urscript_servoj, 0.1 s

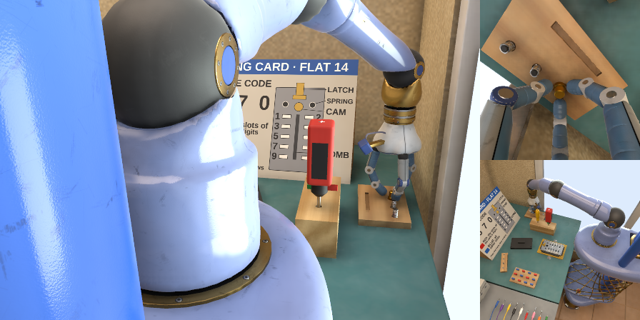R joints 6 77 -37 57 43 58 -57, 618 -236 793, 0 0 -100, 97 26 0, 21, tips 0 -19 147, 16 9 146, -16 9 147. Torso joints 583. Base. Camera -268 -141 1197, 90 23 -36, 23 -97 -4
servoj([0.1122, 1.3353, -0.6371, 0.9984, 0.7477, 1.0139, -1.0035])
rq_move(217)
set_thumb([0.000, -0.019, 0.147])
set_index([0.016, 0.009, 0.146])
set_middle([-0.016, 0.009, 0.147])
set_torso([0.583])
set_base([0.000, 0.000, 0.0000])

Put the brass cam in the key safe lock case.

servoj([0.1125, 1.3354, -0.6370, 0.9986, 0.7480, 1.0128, -1.0040])
rq_move(228)
set_thumb([0.000, -0.015, 0.147])
set_index([0.013, 0.008, 0.146])
set_middle([-0.013, 0.007, 0.147])
